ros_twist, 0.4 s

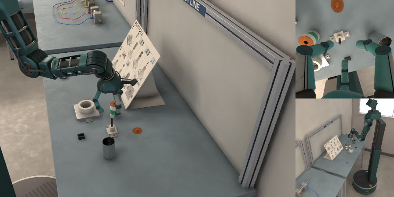R 313 -327 125, -4 -8 -100, -95 -30 6, 59, tips 0 -38 152, 33 19 152, -33 19 153. Base. Camera -298 -1124 887, 58 57 -58, 72 -69 4

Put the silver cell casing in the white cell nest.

twist: {linear: {x: -0.144, y: -0.148, z: -0.003}, angular: {x: 0.14, y: -0.10, z: -0.72}}
gripper: {position: 0.059}
thumb: {thumb_x: 0.000, thumb_y: 0.000, thumb_z: 0.000}
index: {index_x: 0.000, index_y: 0.000, index_z: 0.000}
middle: {middle_x: 0.000, middle_y: 0.000, middle_z: 0.000}
cmd_vel: {linear: {x: 0.000, y: 0.000}, angular: {z: 0.000}}
